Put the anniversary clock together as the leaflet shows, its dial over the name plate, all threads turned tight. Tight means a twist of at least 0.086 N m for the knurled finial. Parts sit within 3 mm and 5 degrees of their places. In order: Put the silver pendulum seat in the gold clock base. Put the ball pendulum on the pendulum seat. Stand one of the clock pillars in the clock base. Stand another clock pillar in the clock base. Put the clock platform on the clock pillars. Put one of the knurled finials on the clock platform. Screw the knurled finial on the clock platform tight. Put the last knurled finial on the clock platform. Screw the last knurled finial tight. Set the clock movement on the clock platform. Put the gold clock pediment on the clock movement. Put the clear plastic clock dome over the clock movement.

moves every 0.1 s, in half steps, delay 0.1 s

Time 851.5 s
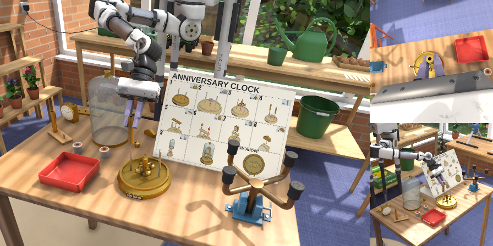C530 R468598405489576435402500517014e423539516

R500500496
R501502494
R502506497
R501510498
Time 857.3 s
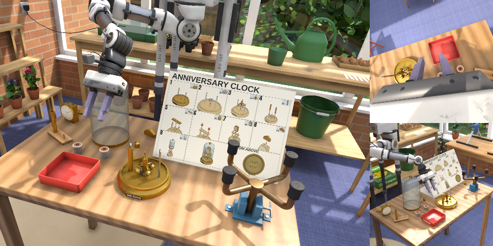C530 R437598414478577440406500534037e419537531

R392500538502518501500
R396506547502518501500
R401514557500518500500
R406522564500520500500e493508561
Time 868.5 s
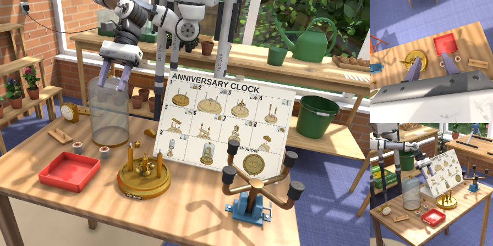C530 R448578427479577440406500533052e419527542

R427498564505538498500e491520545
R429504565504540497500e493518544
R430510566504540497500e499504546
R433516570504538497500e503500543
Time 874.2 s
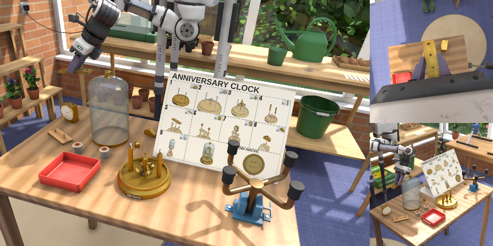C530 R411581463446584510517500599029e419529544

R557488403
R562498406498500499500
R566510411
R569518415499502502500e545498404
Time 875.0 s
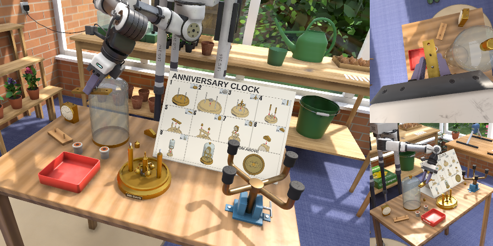C530 R437583425447584510519500598029e434528502

R577540433500502504500e565530417
R579544434502502505500e577516424
R578544436501502507500e585516426
R578544436501504507500e589528431
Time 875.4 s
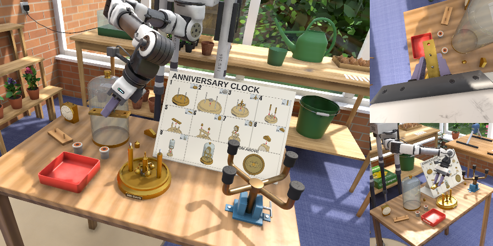C530 R453593410444582513521499598029e448534484

R576546439501504507500e591542437
R572544446501502507500e591542444
R561538457501502507500
R547530465
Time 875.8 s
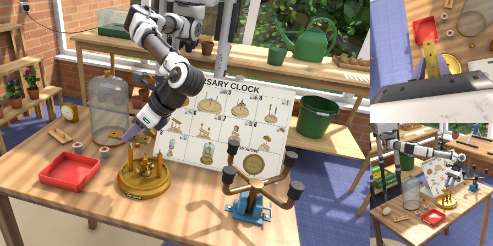C530 R469602398440579515524499597029e468541470

R531522478501500503500
R516514488
R506504497499500502500
R501500498
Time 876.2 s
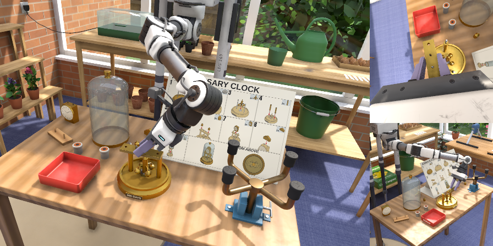C530 R476608392438577516524499597029e479547465

R500498500
hold
hold
R501502523
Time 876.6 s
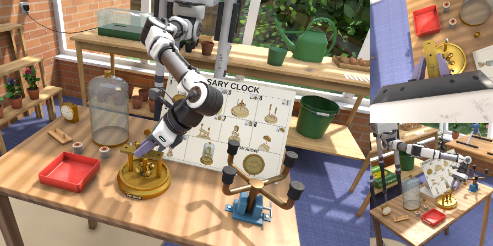C530 R476608392438577516524500597029e479547465

R501504547
R500504557e448470523
R502504554e463460521
R502510538e476478514
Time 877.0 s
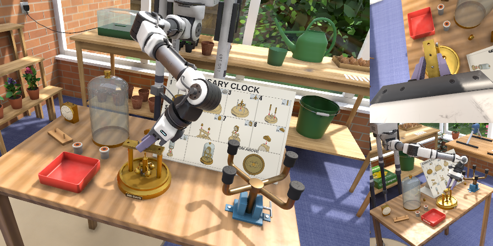C530 R476609401438577515524501597029e471544468

R501514519e491496504
R501516507
R499510502
R500506500
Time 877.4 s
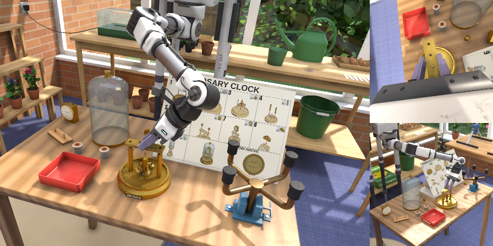C530 R476612405438577516524500597029e468542470

hold
hold
hold
R500504500
R500508500
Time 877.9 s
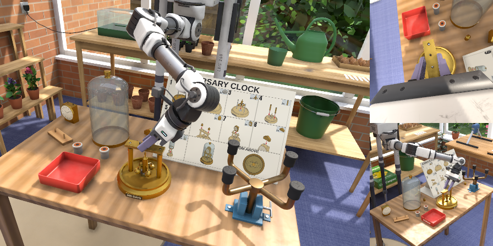C530 R476612405438577516524500597029e468542470

R500512500
R500510500
R500508500
R500506500
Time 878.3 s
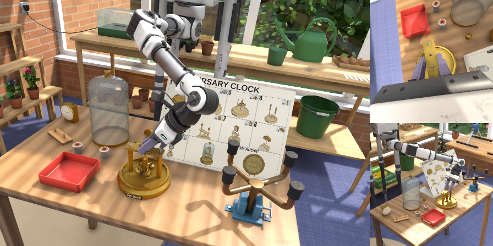C530 R476615405438577516524500597029e468544470

hold
hold
R500506500500500500511
hold
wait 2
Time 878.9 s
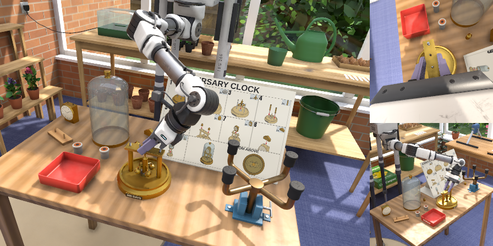C530 R476615405438577516524500597033e468544469

hold
hold
R503488499
R505468498
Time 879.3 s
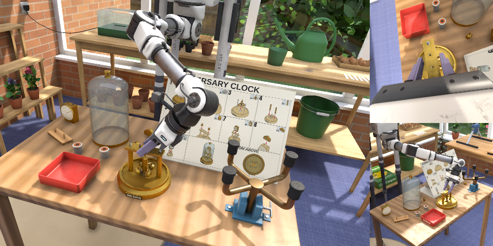C530 R476615405438577516524500597040e468544469

R510448499
R513438498e510460503
R511442497e516450504
R508452498e517456503
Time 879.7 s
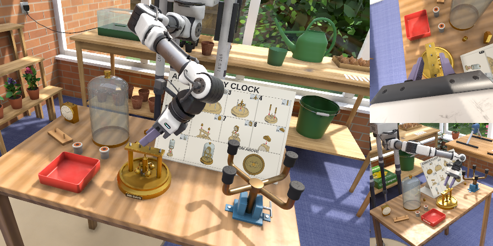C530 R479605404438577515524500597040e469539470

R505468498e511474501
hold
hold
hold
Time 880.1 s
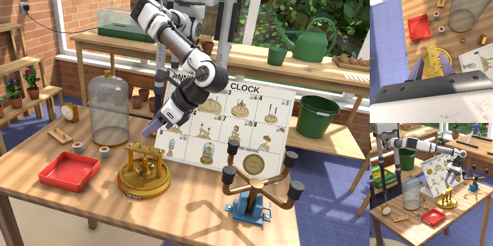C530 R479599404438577515524500597040e472533470

hold
hold
B500503499
B499509497
B499515495
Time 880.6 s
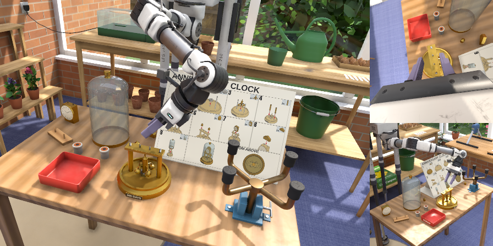C530 R480599404438577516525500597040e472533470

B499521493
B499527491
B498532489
B498535488
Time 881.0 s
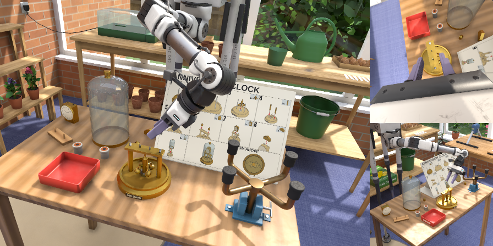C530 R484599403438577517527500596040e477533470

B498538487
B498541486
B497543486
B497543486
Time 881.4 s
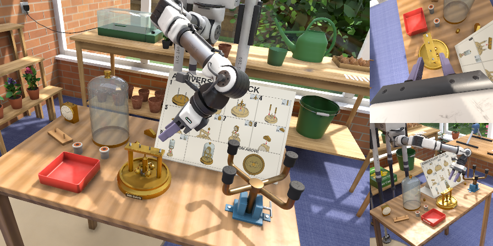C530 R493599401439577520531500595040e487533468

B498542486
B498540486
B498538487
B498535488
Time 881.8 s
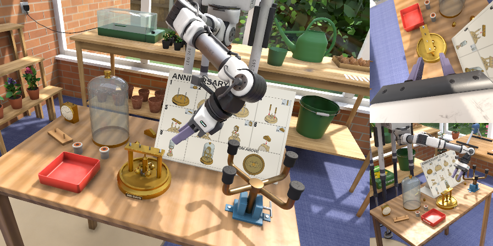C530 R501599399440577522534500594040e499533466

B498531489
R500500500 B499526491
B499521493
B499515495
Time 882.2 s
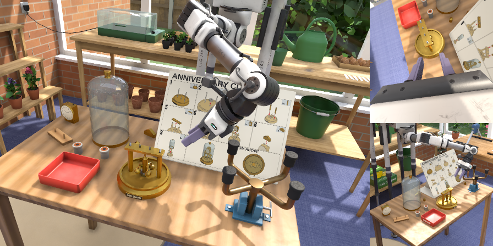C530 R508599398440577524537500593040e508533464

B499508497
hold
hold
hold
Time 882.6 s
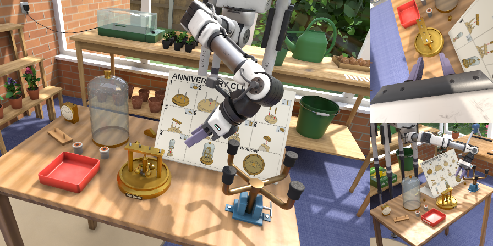C530 R509599397441577524538500593040e511533464

hold
hold
hold
R523492516497508494500
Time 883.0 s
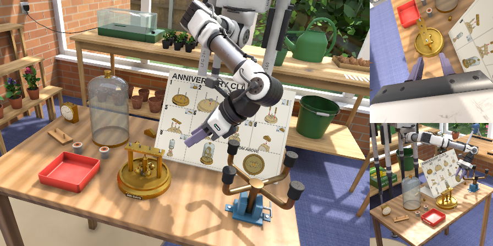C530 R509599397441577524538500593040e510533464

R549486532493516487500
R565488544491522483500
R575500547490526481500e480494514
R577512546490530481500e484496512
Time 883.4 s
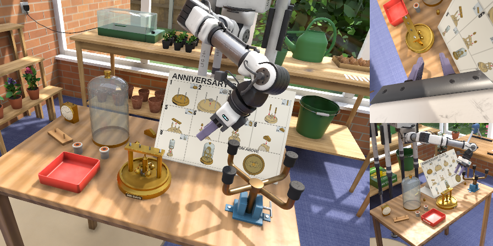C530 R519597404451583527549501587040e508531466

R578520542489532482500
R576528536487534481500
R576534532485536482500
R574542523484538484500
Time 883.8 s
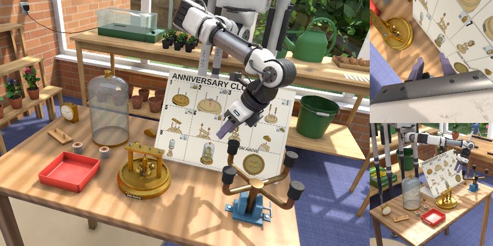C530 R536602412469591528568501573040e504532468

R573546518484540484500e487526502
R572554511481544485500e491526500
R568560502480546486500e495528497
R562566487479550488500e499534493
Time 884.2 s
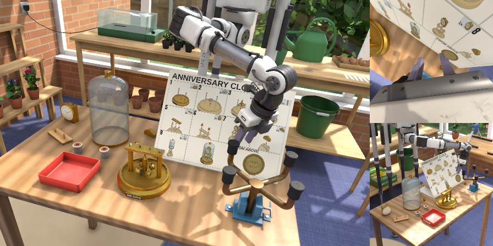C530 R551612415486596523587501549040e501538469

R557568472478552490500
R548566460477552492500
R536560452478550494500
R524550449480542498500
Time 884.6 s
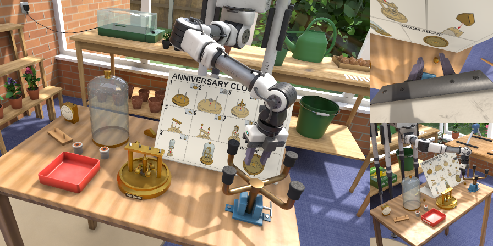C530 R562626409499599510599500514040e502545466

R515538453484532500500e520516486
R505526466489520499500e511508492
R501516482494510499500
R499508493
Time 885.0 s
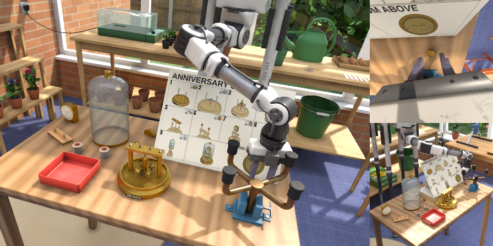C530 R565633401500600501600500493040e506550464

hold
R500500500
hold
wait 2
R499516506
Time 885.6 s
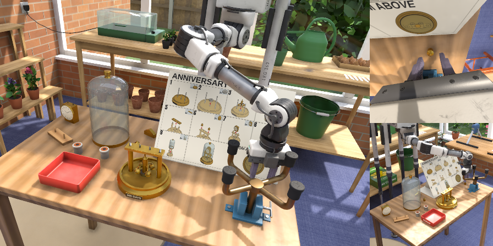C530 R565634400500600500600500493040e506551463

R497534510
R498540508
R501534503500500500460
R500522500
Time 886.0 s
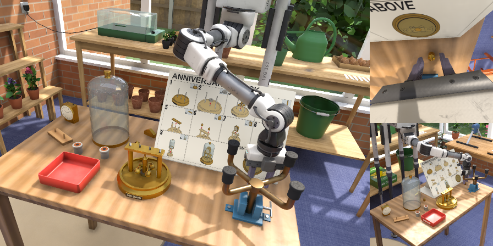C530 R565640402500600500600500493040e506554464

R500514500
hold
hold
hold
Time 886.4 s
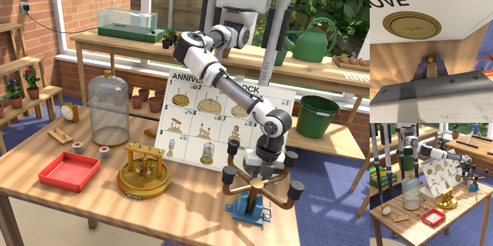C530 R565643402500600500600500493018e506556463

hold
R497474505500498500500
R492448514500494500500e485462510
R480428532500486500500e467444525
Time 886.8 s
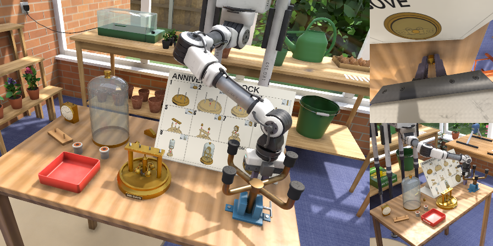C530 R565641402500600500600500493018e505555464

R464420548500476500500
R448422556502464501500
R436428553502456501500
R422438545502446501500e438462569
